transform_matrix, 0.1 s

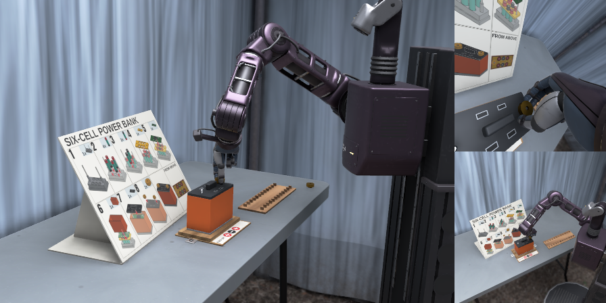R 450 -18 124, 0 0 -100, 1 -100 0, 23, tips 12 21 104, 20 57 106, 5 56 106, -8 34 49, -18 33 44. Base. Camera 561 1273 505, -10 -97 -23, -100 9 3
matrix: 1.000 0.013 -0.002 0.450 0.013 -1.000 0.003 -0.018 -0.002 -0.003 -1.000 0.124; gripper: 0.023; thumb: 0.012 0.021 0.104; index: 0.020 0.057 0.106; middle: 0.005 0.056 0.106; ring: -0.008 0.034 0.049; little: -0.018 0.033 0.044
base: 0.000 0.000 0.000

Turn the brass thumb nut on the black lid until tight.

matrix: 0.981 0.192 -0.006 0.450 0.192 -0.981 -0.002 -0.018 -0.006 0.000 -1.000 0.123; gripper: 0.029; thumb: 0.012 0.018 0.104; index: 0.020 0.061 0.105; middle: 0.005 0.059 0.106; ring: -0.008 0.033 0.050
